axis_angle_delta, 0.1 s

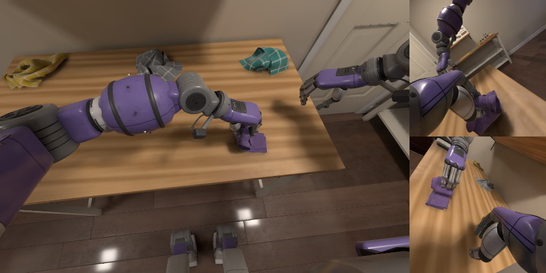R 441 -371 882, -1 0 -100, 58 82 0, 29, tips 15 25 124, 21 69 125, 4 69 125, -12 70 121. L 369 -153 862, -2 -25 -97, 6 97 -25, 8, tips 15 -31 125, 22 -55 126, 4 -54 125, -13 -48 122. Base. Head -6 63. Camera 146 -6 1301, 45 -4 -89, -10 -100 0

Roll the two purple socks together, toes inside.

right gripper: 2.9; thumb: 0.0 0.0 0.0; middle: 0.0 0.1 0.0
left position: 0.1 1.0 0.9; rotation: 1.00 0.00 0.09 5.5; gripper: 0.0; thumb: 0.1 -0.3 -0.1; index: 0.0 0.3 -0.1; middle: 0.0 0.0 0.0; ring: 0.0 -0.1 0.0
base: 0.0 0.0 0.0
head: 0.0 -0.1
